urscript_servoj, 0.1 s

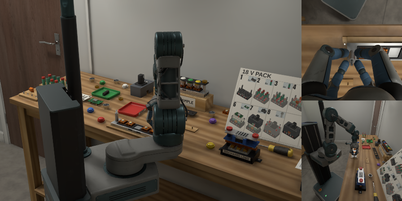R joints 10 -77 3 131 0 46 -7, 332 230 63, 0 0 -100, 27 96 0, 25, tips 0 -22 157, 22 0 157, 0 22 158, -23 0 157. Torso joints 587. Base. Camera -407 -1153 875, 41 82 -40, 89 -45 0
servoj([0.1665, -1.3386, 0.0523, 2.2924, -0.0004, 0.7990, -0.1253])
rq_move(215)
set_thumb([0.000, -0.022, 0.157])
set_index([0.022, 0.000, 0.157])
set_middle([0.000, 0.022, 0.158])
set_ring([-0.023, 0.000, 0.157])
set_torso([0.587])
set_base([0.000, 0.000, 0.0000])

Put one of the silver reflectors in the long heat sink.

servoj([0.1669, -1.3318, -0.0129, 2.2537, -0.0005, 0.9030, -0.1323])
rq_move(212)
set_thumb([0.000, -0.025, 0.157])
set_index([0.025, 0.000, 0.157])
set_middle([0.000, 0.026, 0.158])
set_ring([-0.026, 0.000, 0.157])
set_base([0.000, 0.000, 0.0002])
